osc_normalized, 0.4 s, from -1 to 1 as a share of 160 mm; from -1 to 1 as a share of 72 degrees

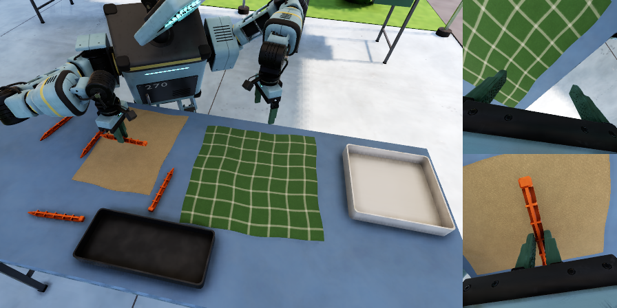R 404 -211 88, 0 0 -100, 84 -54 0, 16. L 482 287 149, 0 1 -100, -100 0 0, 110. Base. Camera 1120 -78 750, -60 23 -76, 33 94 3

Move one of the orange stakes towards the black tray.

[-0.070, 0.016, -0.249, 0.000, 0.000, -0.006, 0.82, 0.000, 0.000, 0.000, 0.000, 0.000, 0.000, -1.00, 0.000, 0.000, 0.000]
